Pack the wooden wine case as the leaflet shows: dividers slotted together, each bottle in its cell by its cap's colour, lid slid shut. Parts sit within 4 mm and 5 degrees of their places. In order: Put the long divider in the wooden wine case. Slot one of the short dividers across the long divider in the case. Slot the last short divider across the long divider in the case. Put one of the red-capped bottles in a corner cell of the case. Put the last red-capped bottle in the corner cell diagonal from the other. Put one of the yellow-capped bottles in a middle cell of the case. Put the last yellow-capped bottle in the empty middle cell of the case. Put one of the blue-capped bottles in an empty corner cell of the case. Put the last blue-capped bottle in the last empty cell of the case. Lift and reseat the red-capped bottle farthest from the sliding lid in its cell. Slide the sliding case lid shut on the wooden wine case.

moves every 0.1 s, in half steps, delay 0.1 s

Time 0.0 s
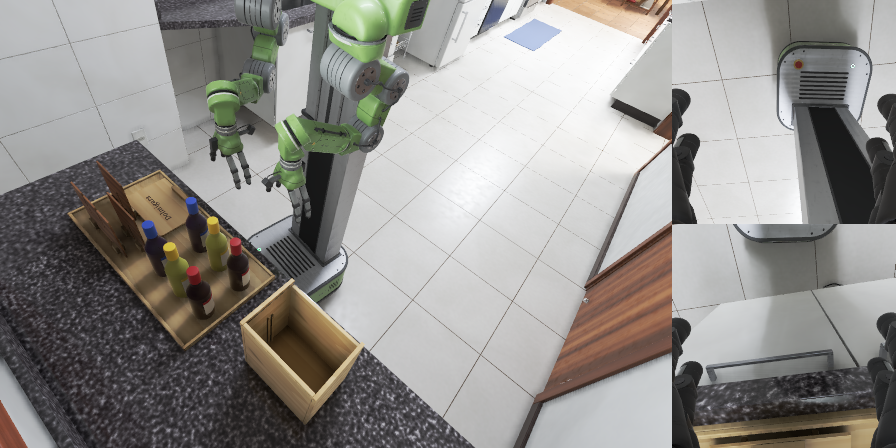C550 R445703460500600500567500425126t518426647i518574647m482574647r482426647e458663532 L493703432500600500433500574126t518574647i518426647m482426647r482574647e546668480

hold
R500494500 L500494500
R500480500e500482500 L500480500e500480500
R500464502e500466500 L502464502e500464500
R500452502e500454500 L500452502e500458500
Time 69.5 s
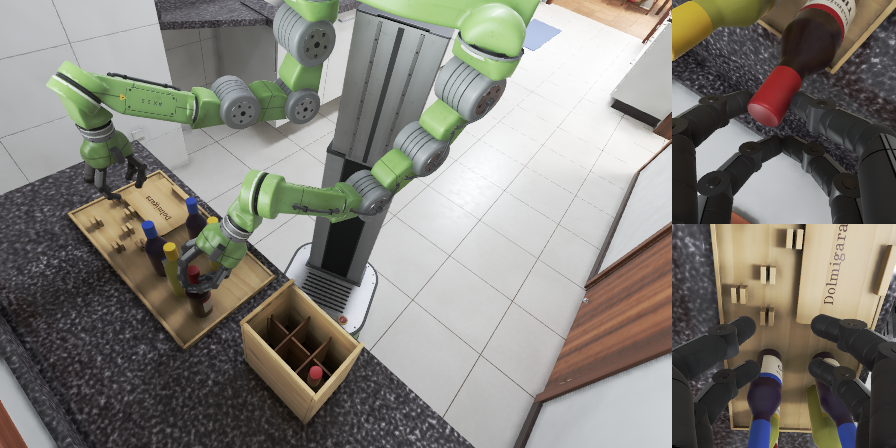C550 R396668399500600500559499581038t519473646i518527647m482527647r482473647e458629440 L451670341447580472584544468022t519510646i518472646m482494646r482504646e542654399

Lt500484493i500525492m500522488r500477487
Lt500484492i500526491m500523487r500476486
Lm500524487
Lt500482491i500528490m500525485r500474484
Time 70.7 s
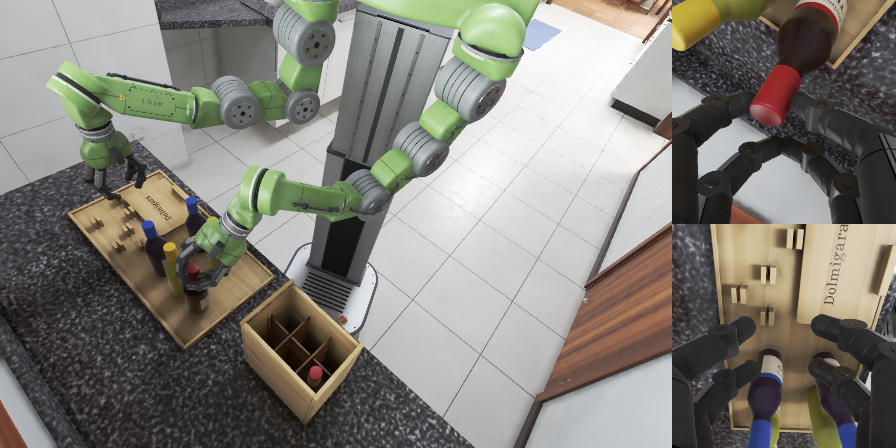C550 R396668399500600500559499581038t519473646i518527647m482527647r482473647e458629440 L452664340447580473583543466020t519510646i518474646m482494646r482503646e540649396

L524396465498526500500i500533486
L529394462498528498500
L532394460498528498500
L537396461498530498500
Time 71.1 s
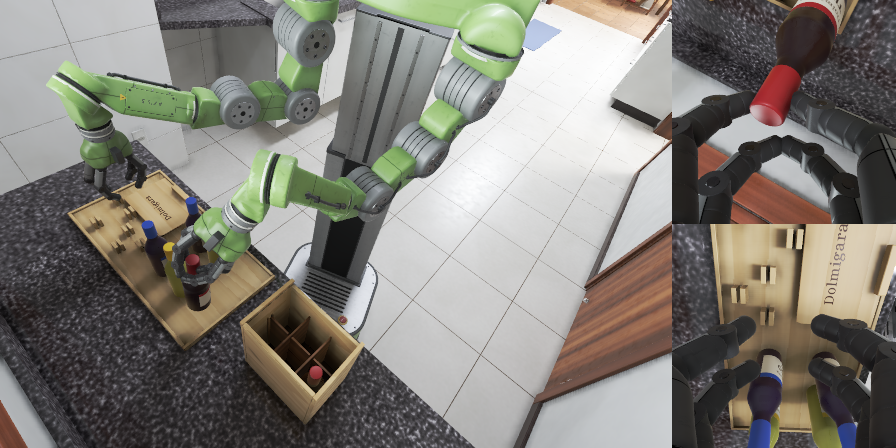C550 R396668399500600500559499581038t519473646i518527647m482527647r482473647e458629440 L456645333444581481577542452020t519510646i518474646m482494646r482503646e538639387

L543398463498532498500
L553404467498536498500
L563418473498538498500
L572434479498538498500
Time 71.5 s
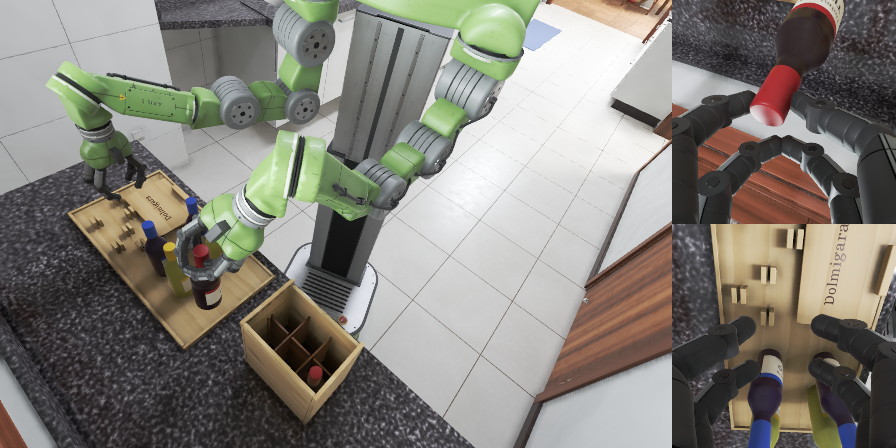C550 R396668399500600500559499581038t519473646i518527647m482527647r482473647e458629440 L466623324443582495562539432020t519510646i518474646m482494646r482503646e541618372

L580454489497538497500
L586470499497538497500
L587484505497538497500
L584492509497536497500
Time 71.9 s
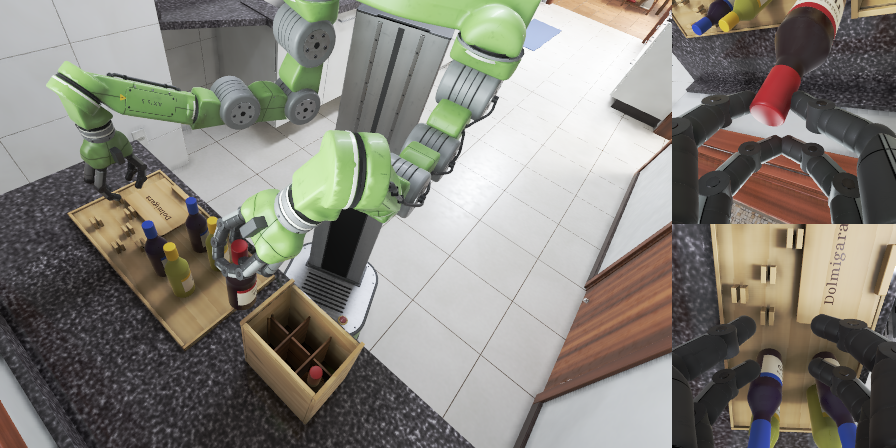C550 R396668399500600500559499581038t519473646i518527647m482527647r482473647e458629440 L480614322444583507544537418020t519510646i518474646m482494646r482503646e547612368

L577498511498532498500
L565502513498526498500
L545504510498518498500
L529502507500512498500
